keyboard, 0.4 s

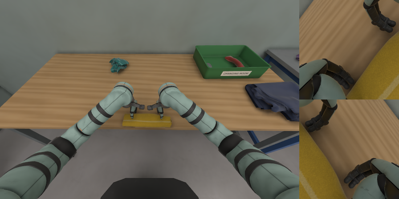R 56 512 319, 4 95 -30, -14 30 94, 33, tips 13 16 104, 18 62 105, 4 62 105. L -86 513 322, -5 95 -31, -13 -31 -94, 32, tips 13 -17 104, 17 -61 105, 3 -62 105. Base. Head 0 42. Camera 544, 0 77 63, 100 0 0

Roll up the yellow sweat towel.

R> a4 r23 s1 i5 e1 j1 z47 thumb 0 -20 0 index 0 20 0 middle 0 20 0 L> a24 r33 w12 i7 e1 l1 z2
